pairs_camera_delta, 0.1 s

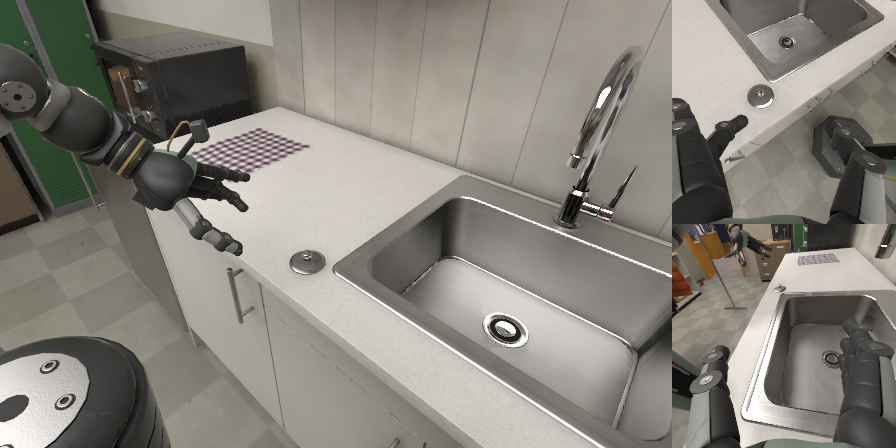R 407 83 373, -79 0 61, 54 -46 70, 126, tips 0 -75 145, 23 74 147, 0 74 147, -23 74 147. L -151 -3 556, 71 53 47, 12 56 -82, 90, tips 0 57 146, 23 -101 130, 0 -50 147, -23 -101 130. Camera 1374, 0 -81 -58

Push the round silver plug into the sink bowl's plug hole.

R: position x=+0 y=+0 z=+0 rotation rx=+0.1 ry=+0.0 rz=+0.0 | L: position x=+20 y=+4 z=+29 rotation rx=-0.1 ry=-0.8 rz=+3.7 grip=-16 thumb thumb_x=+0 thumb_y=-7 thumb_z=-1 index index_x=+0 index_y=-2 index_z=-1 middle middle_x=+0 middle_y=+11 middle_z=+0 ring ring_x=+0 ring_y=-2 ring_z=-1
